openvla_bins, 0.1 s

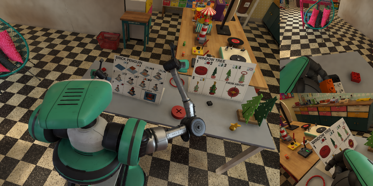R 245 -182 948, -7 -8 99, 99 -7 7, 29, tips 15 16 124, 15 77 125, 7 43 74, -10 40 66, -21 39 60. L -338 -166 1246, 19 -2 98, 97 17 -19, 14, tips 15 -25 124, 16 -65 126, 7 -43 67, -10 -40 60, -20 -37 55. Base. Camera 929, 1 -66 -75

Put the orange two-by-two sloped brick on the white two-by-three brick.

128 128 128 128 128 128 77 128 128 128 128 128 128 128 128 128 128 128 128 128 128 128 128 128 129 128 128 128 0 128 128 128 128 128 128 128 128 128 128 128 128 128 128 128 128 128 128
